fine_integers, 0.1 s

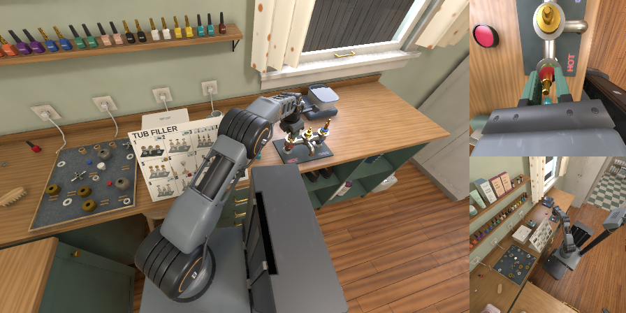R -377 -488 145, -32 -11 -94, -35 94 1, 25. Base. Head -95 52. Camera -67 91 739, -5 -61 -79, -100 9 0
-37677,-48791,14473,5002,-27545,760,2495,0,0,0,-16568,9064

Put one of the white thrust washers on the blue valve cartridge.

-37680,-48787,15031,5020,-27561,741,2495,-20,0,3,-16545,9068
